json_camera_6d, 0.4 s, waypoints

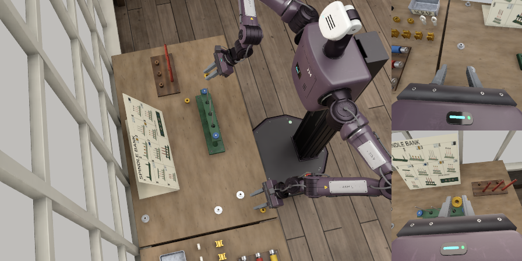R 51 -244 1654, -68 42 60, -20 -90 39, 25. L 256 305 1639, -68 42 60, -21 -90 39, 48. Base. Camera 1744, -2 -40 -92
{"right": {"position": [0.051, -0.244, 1.654], "rotation": [-0.704, -0.144, -0.696, -0.204, -0.897, 0.392], "gripper": 0.025}, "left": {"position": [0.256, 0.305, 1.639], "rotation": [-0.701, -0.145, -0.698, -0.207, -0.895, 0.395], "gripper": 0.048}, "base": [0.000, 0.000, 0.000]}

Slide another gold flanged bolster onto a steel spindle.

{"right": {"position": [0.048, -0.244, 1.656], "rotation": [-0.706, -0.143, -0.694, -0.204, -0.897, 0.393], "gripper": 0.000}, "left": {"position": [0.253, 0.305, 1.640], "rotation": [-0.702, -0.146, -0.697, -0.206, -0.895, 0.395], "gripper": 0.048}, "base": [-0.048, 0.028, -0.001]}
